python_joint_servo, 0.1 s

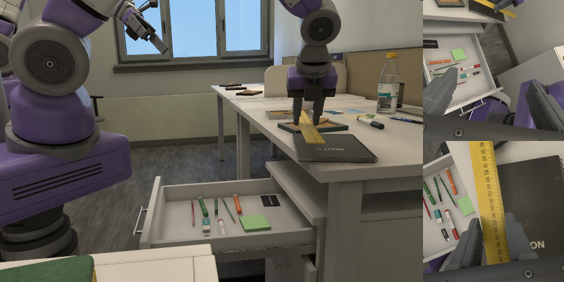R joints 31 26 -9 98 25 38 89, 464 -425 335, 40 24 -88, 51 -86 -1, 33. L joints -5 21 -7 94 37 76 100, 441 65 539, -10 -80 -59, -89 -19 41, 94. Torso joints 104. Camera -202 -703 466, 74 63 -25, 64 -77 -4
right.servo_j([0.546, 0.451, -0.165, 1.703, 0.443, 0.664, 1.550])
right.gripper.move(0.033)
left.servo_j([-0.084, 0.373, -0.123, 1.643, 0.646, 1.333, 1.742])
left.gripper.move(0.094)
torso.move(0.104)

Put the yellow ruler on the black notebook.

right.servo_j([0.559, 0.543, -0.210, 1.502, 0.413, 0.767, 1.604])
right.gripper.move(0.020)
left.servo_j([-0.083, 0.374, -0.123, 1.643, 0.646, 1.334, 1.742])
